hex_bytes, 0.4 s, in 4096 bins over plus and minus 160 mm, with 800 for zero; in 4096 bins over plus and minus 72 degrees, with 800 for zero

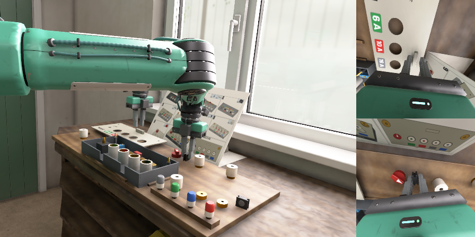R 57 324 916, 0 100 0, 89 0 -47, 17. L -152 288 1167, 0 100 0, 72 0 70, 23. Base. Camera 1145, 2 21 98, 100 -8 0

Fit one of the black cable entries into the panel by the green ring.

7EE7F479F8017FD80FFFF800800800800800800CAE800800800
